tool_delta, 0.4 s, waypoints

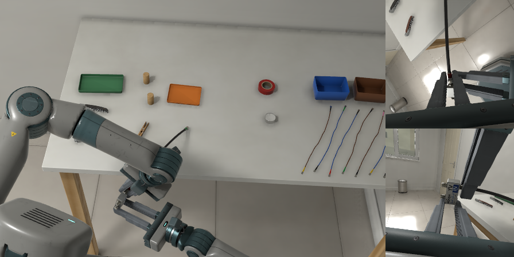R -157 1283 709, -87 8 49, 49 1 87, 24. L -141 1237 734, -43 87 24, 76 49 -42, 14. Camera 1383, 3 79 61, 100 -4 0

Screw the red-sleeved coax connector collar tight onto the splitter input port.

R500500501500500500476 L499499501445499500494
